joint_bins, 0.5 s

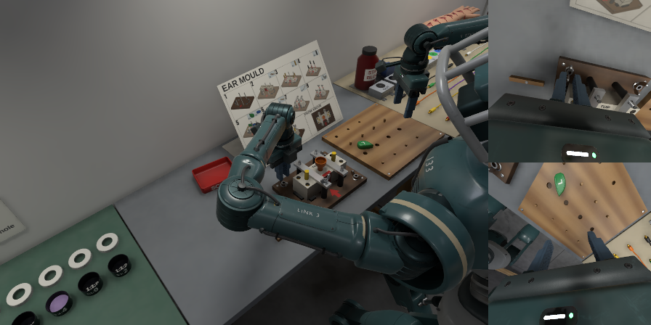R joints 143 54 -122 121 -59 88 1, 352 -228 144, 0 -1 -100, 83 -56 0, 66. L joints 105 41 -100 102 102 -87 60, 457 162 50, 0 -2 -100, 0 -100 2, 14. Torso joints 304. Base. Camera -76 621 751, 63 -39 -67, -60 -79 -10

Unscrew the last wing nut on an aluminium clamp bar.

128 128 128 128 128 128 128 154 152 121 143 159 155 114 167 0 128 128 128 128
